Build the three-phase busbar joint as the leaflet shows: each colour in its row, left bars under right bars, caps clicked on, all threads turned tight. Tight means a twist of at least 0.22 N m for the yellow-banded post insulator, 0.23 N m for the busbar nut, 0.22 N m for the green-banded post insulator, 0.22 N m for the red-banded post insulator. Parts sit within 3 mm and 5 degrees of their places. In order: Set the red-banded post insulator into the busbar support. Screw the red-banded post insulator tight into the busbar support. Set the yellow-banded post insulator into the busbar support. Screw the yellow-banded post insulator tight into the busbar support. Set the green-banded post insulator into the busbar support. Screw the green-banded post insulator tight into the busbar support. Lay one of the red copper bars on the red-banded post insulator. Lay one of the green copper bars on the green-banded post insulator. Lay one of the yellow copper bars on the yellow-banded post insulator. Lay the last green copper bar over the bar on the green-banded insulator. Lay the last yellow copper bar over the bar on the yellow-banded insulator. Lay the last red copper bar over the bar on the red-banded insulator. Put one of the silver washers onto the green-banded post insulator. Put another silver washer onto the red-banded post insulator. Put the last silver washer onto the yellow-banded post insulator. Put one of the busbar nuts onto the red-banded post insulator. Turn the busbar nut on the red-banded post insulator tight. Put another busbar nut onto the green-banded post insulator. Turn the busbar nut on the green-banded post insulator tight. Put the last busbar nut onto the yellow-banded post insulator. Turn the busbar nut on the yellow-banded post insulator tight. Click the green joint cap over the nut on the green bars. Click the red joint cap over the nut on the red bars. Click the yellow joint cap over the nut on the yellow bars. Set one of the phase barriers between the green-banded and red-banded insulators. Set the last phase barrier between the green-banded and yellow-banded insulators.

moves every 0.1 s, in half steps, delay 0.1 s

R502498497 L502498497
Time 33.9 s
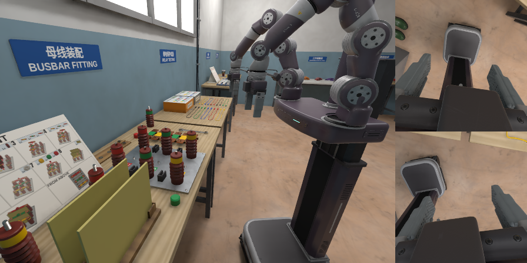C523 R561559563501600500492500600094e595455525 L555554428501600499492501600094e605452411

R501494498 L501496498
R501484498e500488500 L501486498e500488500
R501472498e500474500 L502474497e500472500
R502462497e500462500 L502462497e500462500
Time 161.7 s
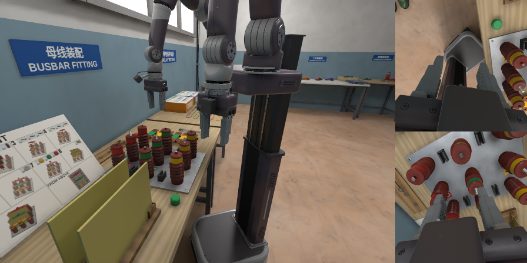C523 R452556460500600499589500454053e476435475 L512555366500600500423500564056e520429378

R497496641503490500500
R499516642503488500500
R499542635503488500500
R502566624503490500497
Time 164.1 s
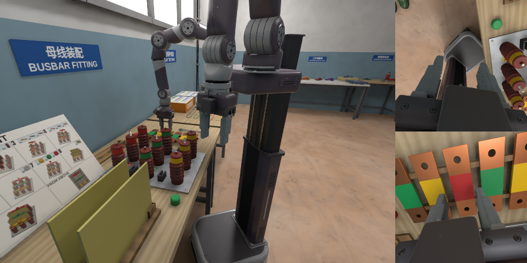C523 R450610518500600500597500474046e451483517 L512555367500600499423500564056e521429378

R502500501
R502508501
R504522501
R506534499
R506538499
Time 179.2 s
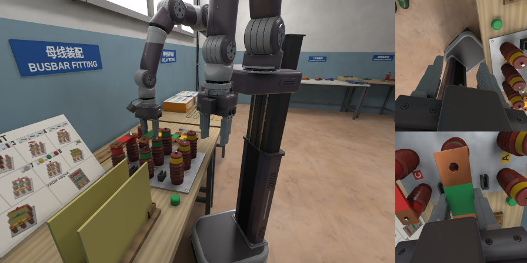C523 R449579427500600500597500475040e474462452 L512555366500600500423500564056e521429378

R501496506
hold
hold
hold
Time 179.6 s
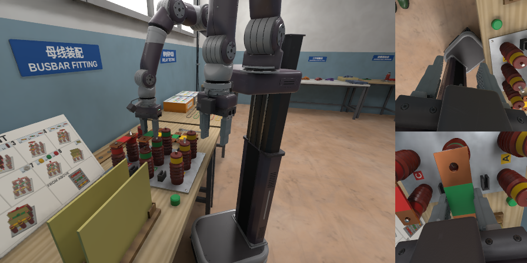C523 R449579428500600500597500475040e474461453 L512555366500600499423500564056e521429378

R502508501
R501520498499498502500
R501526498
R500522500
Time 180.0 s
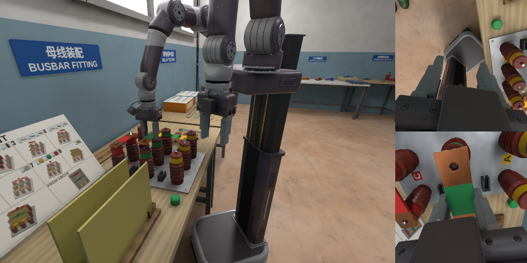C523 R449582427500600500597500476040e474464452 L512555366500600499423500564056e521429378

R502520504500500500500
R502518504
R503518502
R502516501
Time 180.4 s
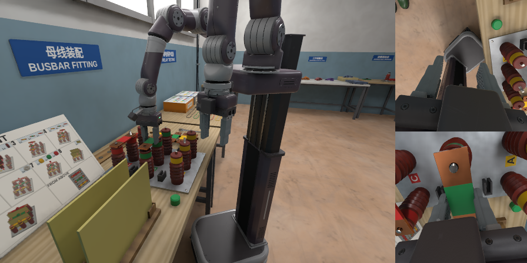C523 R449587427500600500597500476040e473468451 L512555366500600499423500564056e521429378

hold
R500500503
hold
hold
R503500502500500500510
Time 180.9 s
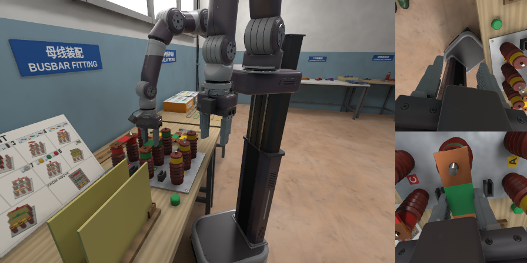C523 R449589427500600500597500476040e473471451 L512555366500600499423500564056e521429378

hold
hold
R500498503
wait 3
R502476504
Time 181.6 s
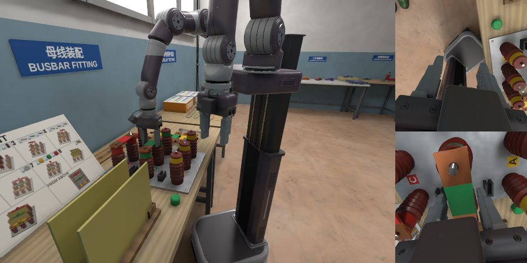C523 R449589427500600500597500476050e473471451 L512555366500600500423500564056e521429378

R500456510
R496444536
R492444569
R486454601
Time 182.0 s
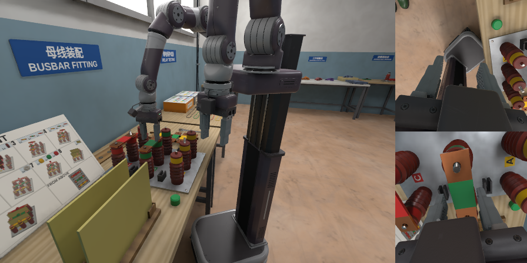C523 R449582430500600500597500476050e473463453 L512555366500600500423500564056e521429378

R483466626
R484480639
R483488640
R481494642503502500500
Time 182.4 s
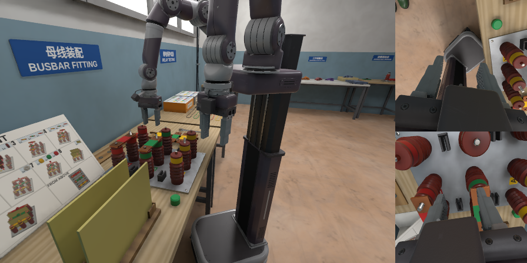C523 R445574454500600499597500476050e468453468 L512555367500600500423500564056e520429378

R483498640503502500497
R485506640
R484516639
R483530636502502501500
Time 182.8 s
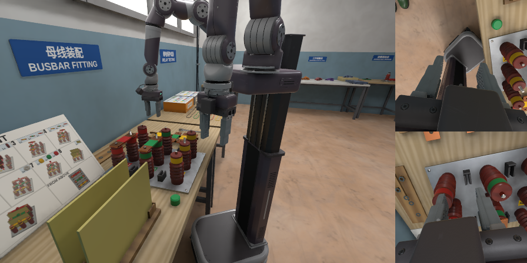C523 R441574484500600499597499475047e461450489 L512555367500600500423500564056e521429378

R484546632
R486568618
R489590601
R493606574e468602558 Le502500501
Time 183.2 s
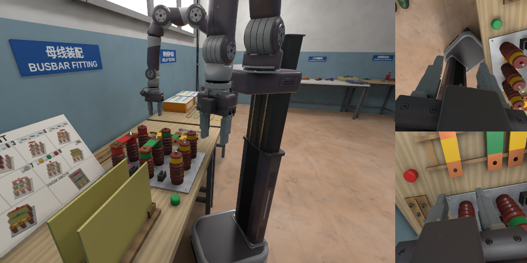C523 R438582508500600499597499475047e455460510 L512555367500600499423500564056e521429378

R498610548e472606539
R501590523
R503562507
R504530501
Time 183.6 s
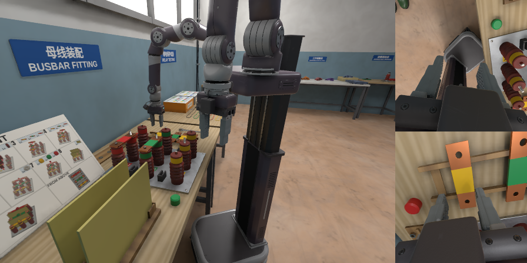C523 R436606522501600499597499475047e451480519 L511555367500600499423500564056e522430379

hold
hold
hold
hold
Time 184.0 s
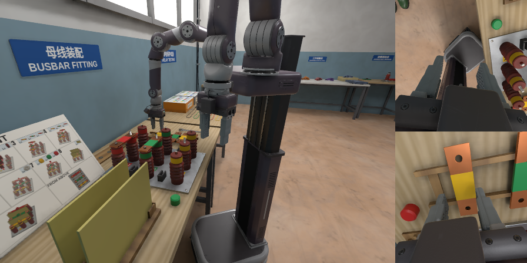C523 R436610522500600499597500474047e450484519 L512555367500600499423500564056e522430379

hold
hold
R503500500
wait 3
R506514499500502500500
R508528499
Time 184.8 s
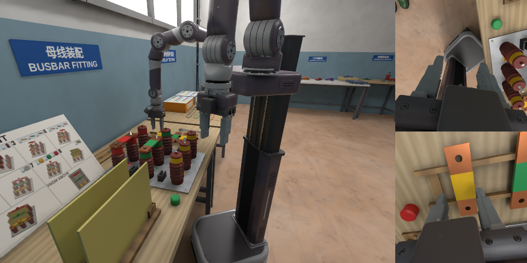C523 R436610522500600499597500475047e450485519 L512555367500600499423500564056e521430379

R508536499
R507538500
R504534501
R503524500
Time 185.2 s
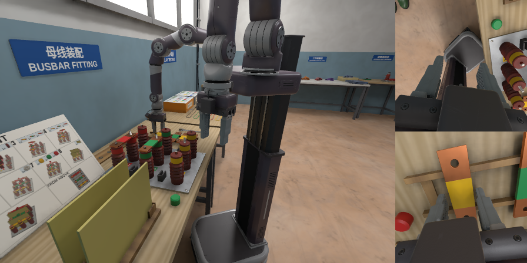C523 R438617521500600499596499474047e451492519 L512555367500600499423500564056e521430379

R503512500
hold
hold
R503498500500502500488
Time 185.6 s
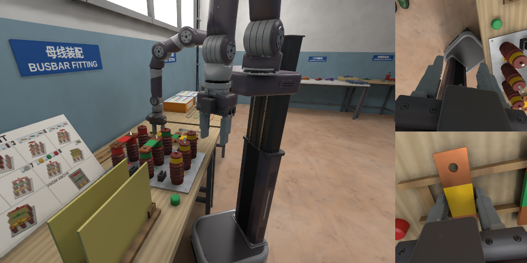C523 R438621521500600499596500474047e451496519 L512555367500600499423500564056e521430379

hold
hold
hold
R502498501500500500493
R502498501500500500504
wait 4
R500476500
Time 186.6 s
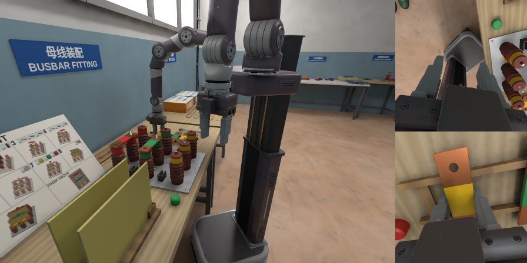C523 R438621521500600500596500473040e451496519 L512555367500600499423500564056e521430379

R501450498
R501416496
R501388488
R502374474
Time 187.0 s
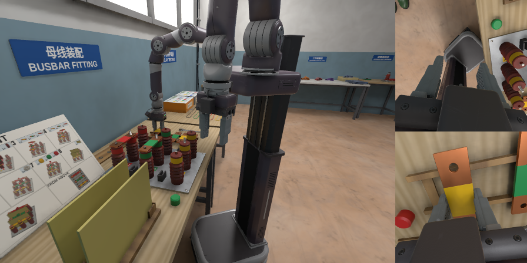C523 R437611521500600500596500473040e451486519 L511555367500600499423501564056e521430379

R502374457500498500500
R501386434
R500404411
R500432391
